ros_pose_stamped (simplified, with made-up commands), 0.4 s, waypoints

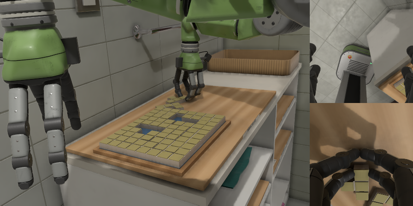R 423 -514 32, 7 1 -100, -68 74 -4, 0, tips 18 -9 143, 18 6 142, -18 17 146, -18 -18 146. L 555 132 168, 0 0 -100, 30 -95 0, 126, tips 18 74 147, 18 -74 147, -18 -74 147, -18 74 147. Base. Camera 357 451 330, 18 -93 -31, -98 -16 -8
right_pose: {position: {x: 0.4228, y: -0.5140, z: 0.0316}, orientation: {x: -0.364, y: 0.931, z: -0.009, w: 0.034}}
right_gripper: {position: 0.0000}
right_thumb: {thumb_x: 0.0183, thumb_y: -0.0091, thumb_z: 0.1435}
right_index: {index_x: 0.0184, index_y: 0.0055, index_z: 0.1420}
right_middle: {middle_x: -0.0184, middle_y: 0.0173, middle_z: 0.1463}
right_ring: {ring_x: -0.0184, ring_y: -0.0183, ring_z: 0.1464}
left_pose: {position: {x: 0.5553, y: 0.1316, z: 0.1680}, orientation: {x: -0.988, y: -0.154, z: 0.001, w: 0.001}}
left_gripper: {position: 0.1261}
left_thumb: {thumb_x: 0.0184, thumb_y: 0.0740, thumb_z: 0.1466}
left_index: {index_x: 0.0184, index_y: -0.0741, index_z: 0.1465}
left_middle: {middle_x: -0.0184, middle_y: -0.0741, middle_z: 0.1465}
left_ring: {ring_x: -0.0184, ring_y: 0.0741, ring_z: 0.1465}
base: {forward: 0.0000, left: 0.0000, turn_left: 0.000}

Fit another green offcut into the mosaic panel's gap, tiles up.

right_pose: {position: {x: 0.4207, y: -0.5133, z: 0.0314}, orientation: {x: -0.374, y: 0.927, z: -0.008, w: 0.034}}
right_gripper: {position: 0.0226}
right_thumb: {thumb_x: 0.0183, thumb_y: -0.0215, thumb_z: 0.1463}
right_index: {index_x: 0.0184, index_y: 0.0208, index_z: 0.1466}
right_middle: {middle_x: -0.0184, middle_y: 0.0210, middle_z: 0.1466}
right_ring: {ring_x: -0.0184, ring_y: -0.0210, ring_z: 0.1468}
left_pose: {position: {x: 0.5554, y: 0.1317, z: 0.1679}, orientation: {x: -0.988, y: -0.154, z: 0.001, w: 0.001}}
base: {forward: 0.0001, left: 0.0000, turn_left: 0.000}
